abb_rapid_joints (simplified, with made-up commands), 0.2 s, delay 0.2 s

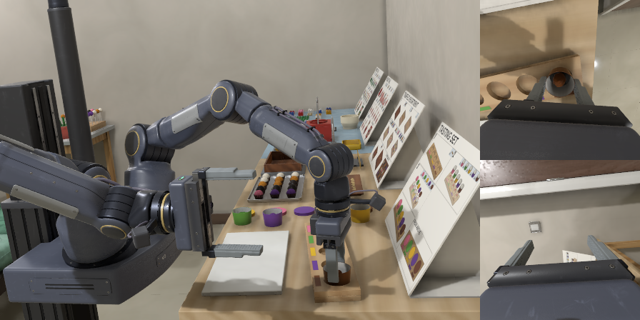R joints 107 40 80 136 149 43 -128, 459 -391 260, 100 -7 0, 0 0 -100, 110. L joints -32 79 0 42 -18 70 30, 567 -134 47, 0 0 -100, -17 -99 0, 53. Torso joints 485. Base. Camera 626 -1135 520, -22 95 -22, 97 21 -9
T_ROB_R: MoveAbsJ [106.9,40.3,80.4,135.9,149.0,42.7,-128.4], v10, fine, tool0;
T_ROB_R: g_MoveTo 109.5;
T_ROB_L: MoveAbsJ [-32.0,79.2,0.5,42.4,-18.5,70.3,30.3], v10, fine, tool0;
T_ROB_L: g_MoveTo 53.5;
Set_torso [485.4];
Set_base [0.0,0.0,0.0];

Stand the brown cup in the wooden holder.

T_ROB_L: g_MoveTo 72.5;
